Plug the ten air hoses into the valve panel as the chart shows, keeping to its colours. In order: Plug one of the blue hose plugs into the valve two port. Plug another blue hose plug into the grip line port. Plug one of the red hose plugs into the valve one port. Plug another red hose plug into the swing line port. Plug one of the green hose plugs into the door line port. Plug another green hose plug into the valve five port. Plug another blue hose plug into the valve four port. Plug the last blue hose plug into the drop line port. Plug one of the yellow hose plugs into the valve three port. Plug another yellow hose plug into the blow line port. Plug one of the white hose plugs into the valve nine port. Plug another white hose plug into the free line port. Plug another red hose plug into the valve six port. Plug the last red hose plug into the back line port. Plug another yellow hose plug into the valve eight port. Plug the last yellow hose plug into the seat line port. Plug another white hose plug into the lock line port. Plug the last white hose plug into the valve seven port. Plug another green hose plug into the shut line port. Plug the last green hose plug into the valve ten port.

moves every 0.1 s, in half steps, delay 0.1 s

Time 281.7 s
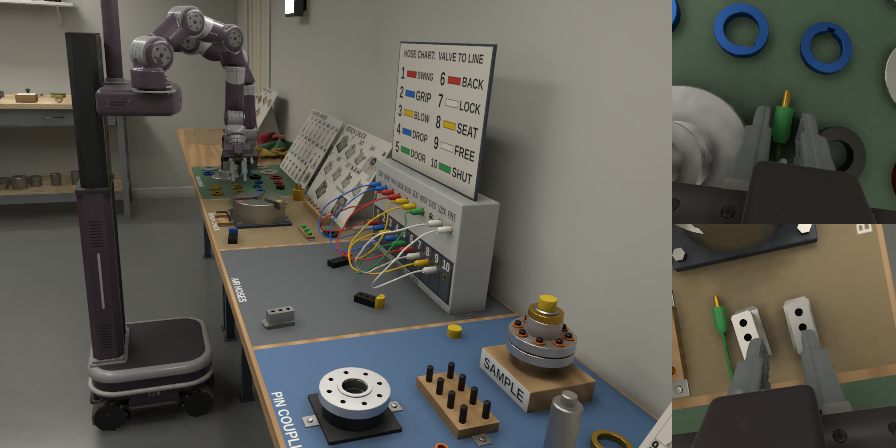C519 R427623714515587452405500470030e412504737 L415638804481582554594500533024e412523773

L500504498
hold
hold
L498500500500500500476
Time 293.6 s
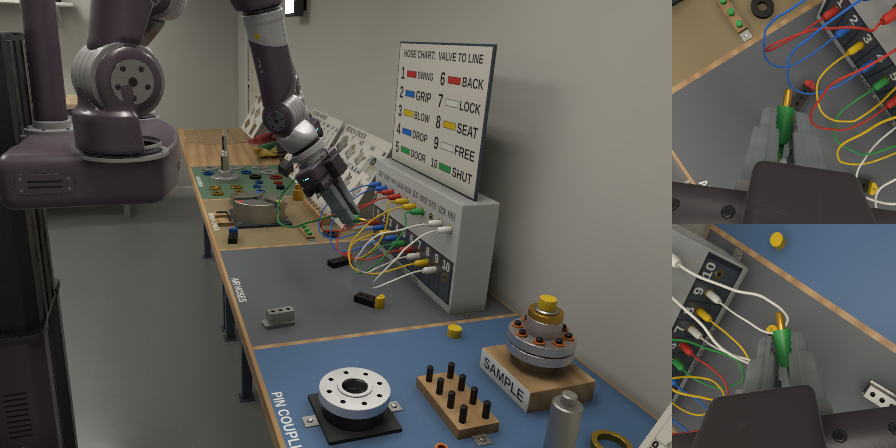C519 R519583498558582501458531414014e464472477 L495573563525582552590500457014e452463533

B498467500
B498472500
B498476500
B499481500
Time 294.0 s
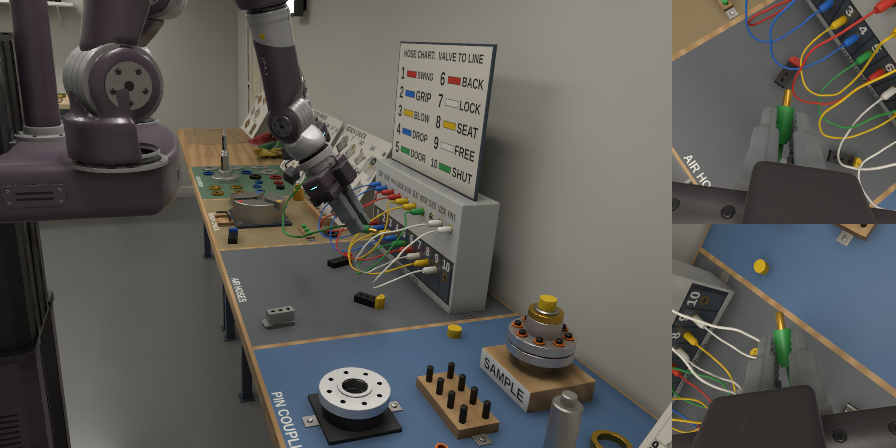C519 R522583485558582501458531414014e467472465 L499573550525581552590500457014e455463521

B499485500
B500490500
B500495500
hold
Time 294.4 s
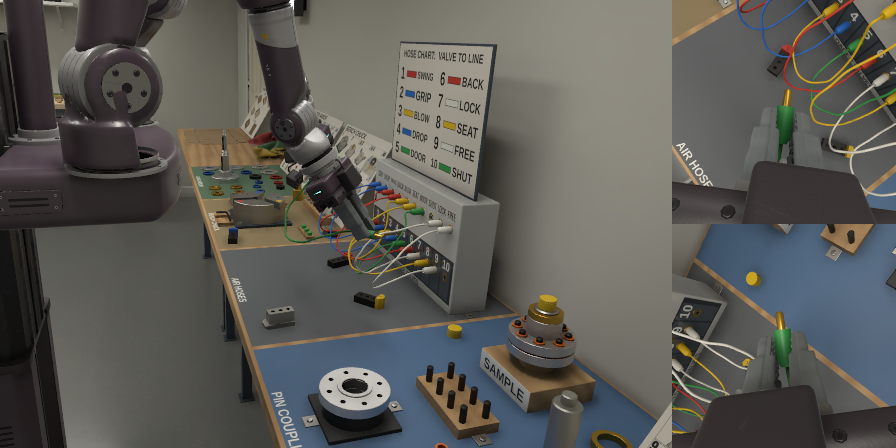C519 R524583479558582501458531414014e469472461 L500573545525581552590500457014e457463516

hold
hold
hold
hold
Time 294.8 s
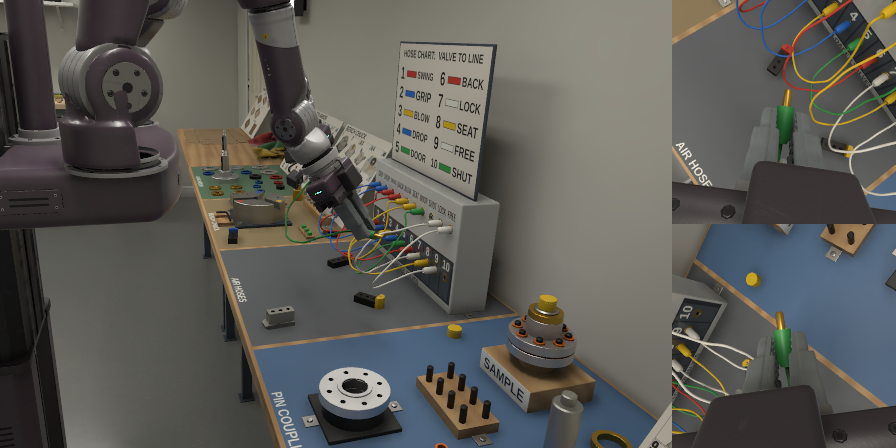C519 R524583480558582501458530414014e469472461 L500573545525582552590500457014e457462516

R508500503502496498500 L508498501500506500500
R519502508504488498500 L520498504500512500500
R535502516508480497500 L535498508500520500500
R546504521510474497500 L551498512500526500500
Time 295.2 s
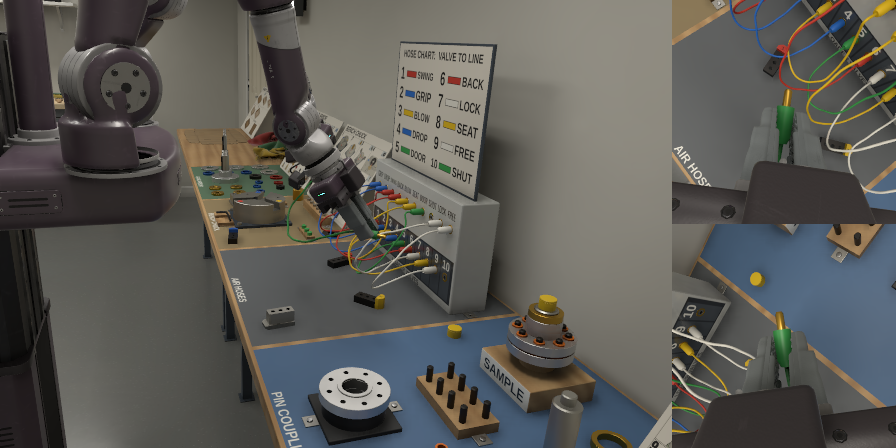C519 R527583481558581506464532413014e470474459 L503573546528582551588500452014e457463518

R554504526513468495500 L561498513500532500500
R556504526515466496500 L563498513500534498500
R550502521512468497500e506546462 L557498512498532498500
R543502515510474497500 L549496509498528498500
